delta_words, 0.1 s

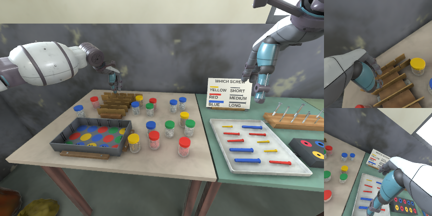R 262 148 344, 0 100 0, 32 0 95, 119, tips 21 -14 152, 30 130 154, 6 130 155. L -284 342 729, 0 100 -2, -13 -2 -99, 15, tips 22 -40 152, 33 -75 154, 9 -76 153. Camera 450, 0 55 84, 100 0 0

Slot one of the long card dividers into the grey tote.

R right 5 up 2 near 3 tipaway 0t500500500 L right 9 down 18 away 47 tipaway 1 ccw 1 close 9t500490498i500504499m500504499
